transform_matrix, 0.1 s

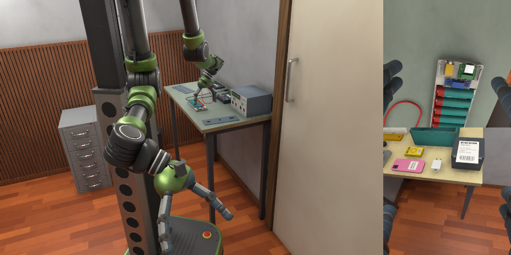R 339 -532 218, 58 -50 -65, -65 -76 0, 126, tips 0 -75 146, 12 74 147, -12 74 147. L 41 602 60, -3 -2 -100, -77 -64 4, 112, tips 0 65 146, 12 -63 147, -12 -64 147. Base. Camera 479 -924 648, -30 85 -43, 95 30 -6
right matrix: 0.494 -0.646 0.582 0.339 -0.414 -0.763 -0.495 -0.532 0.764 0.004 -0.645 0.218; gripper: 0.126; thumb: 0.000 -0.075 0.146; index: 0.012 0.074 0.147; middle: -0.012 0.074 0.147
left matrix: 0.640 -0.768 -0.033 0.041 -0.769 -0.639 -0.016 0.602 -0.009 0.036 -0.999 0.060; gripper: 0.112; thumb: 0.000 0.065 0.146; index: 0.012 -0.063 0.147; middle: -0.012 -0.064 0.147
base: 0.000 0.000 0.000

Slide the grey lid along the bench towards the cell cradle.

left matrix: 0.897 -0.441 -0.024 0.064 -0.440 -0.897 0.053 0.597 -0.045 -0.037 -0.998 0.068; gripper: 0.094; thumb: 0.000 0.054 0.146; index: 0.012 -0.052 0.147; middle: -0.012 -0.053 0.147
